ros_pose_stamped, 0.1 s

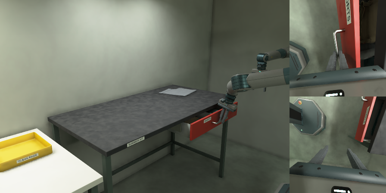R 553 -198 962, 0 0 -100, 100 0 0, 80. L 669 184 759, 25 0 -97, 97 0 25, 12. Base. Camera -104 1774 1432, 69 -67 -27, -70 -71 -2
right_pose: {position: {x: 0.5531, y: -0.1985, z: 0.9620}, orientation: {x: 0.707, y: 0.707, z: 0.001, w: 0.001}}
right_gripper: {position: 0.0801}
left_pose: {position: {x: 0.6686, y: 0.1836, z: 0.7594}, orientation: {x: 0.701, y: 0.701, z: 0.090, w: 0.089}}
left_gripper: {position: 0.0118}
base: {forward: 0.0000, left: 0.0000, turn_left: 0.000}

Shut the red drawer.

right_pose: {position: {x: 0.5533, y: -0.1984, z: 0.9620}, orientation: {x: 0.707, y: 0.707, z: 0.000, w: 0.001}}
left_pose: {position: {x: 0.7018, y: 0.1832, z: 0.7593}, orientation: {x: 0.703, y: 0.699, z: 0.093, w: 0.092}}
left_gripper: {position: 0.0000}
